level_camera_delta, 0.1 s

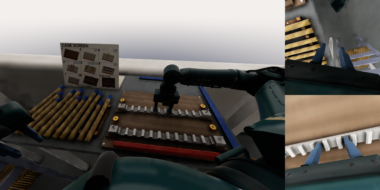R 106 394 324, -3 100 0, 99 3 -11, 61. L -323 283 104, 0 100 -1, -57 0 -82, 38. Base. Head -18 42. Camera 424, 0 67 74, 100 0 0

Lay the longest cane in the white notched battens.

R501471499500500500500 L500500500 B500500500
